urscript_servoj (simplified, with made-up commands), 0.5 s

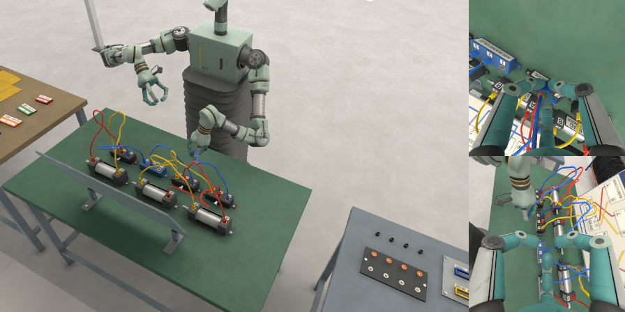R joints 72 48 -53 128 -117 78 -100, 462 -75 350, 33 70 -64, 90 -43 0, 27, tips 0 -22 133, 19 11 133, -19 11 132. L joints 37 24 -38 120 96 -138 77, 472 106 113, 27 -21 -94, -80 49 -34, 9, tips 0 11 145, 11 -5 145, -13 -7 146. Torso joints 437. Base. Camera 1389 711 1234, -64 -28 -71, -45 89 6
right: servoj([1.2650, 0.8442, -0.9274, 2.2313, -2.0466, 1.3656, -1.7488])
right: rq_move(206)
right: set_thumb([0.000, -0.022, 0.133])
right: set_index([0.019, 0.011, 0.133])
right: set_middle([-0.019, 0.011, 0.132])
left: servoj([0.6504, 0.4126, -0.6646, 2.0874, 1.6836, -2.4162, 1.3402])
left: rq_move(238)
left: set_thumb([0.000, 0.011, 0.145])
left: set_index([0.011, -0.005, 0.145])
left: set_middle([-0.013, -0.007, 0.146])
set_torso([0.437])
set_base([0.000, 0.000, 0.0000])

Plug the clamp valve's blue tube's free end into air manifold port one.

right: servoj([1.2768, 0.8238, -0.9381, 2.2315, -2.0643, 1.3759, -1.7328])
right: rq_move(207)
right: set_thumb([0.000, -0.021, 0.133])
right: set_middle([-0.018, 0.010, 0.133])
left: servoj([0.6398, 0.4230, -0.6483, 2.0913, 1.6830, -2.4080, 1.3230])
left: rq_move(216)
left: set_thumb([0.000, -0.012, 0.129])
left: set_index([-0.020, 0.012, 0.119])
left: set_middle([0.019, 0.011, 0.119])
set_base([0.000, -0.098, 0.0003])
